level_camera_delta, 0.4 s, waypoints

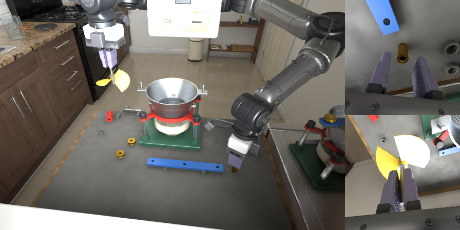R -187 248 587, -1 100 -1, 97 0 -23, 7. L 195 478 412, 0 100 0, 60 0 80, 34. Base. Camera 549, 0 61 79, 100 0 0

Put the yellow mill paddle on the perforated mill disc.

R643478509501454499493 L500500500500500500500 B500500500
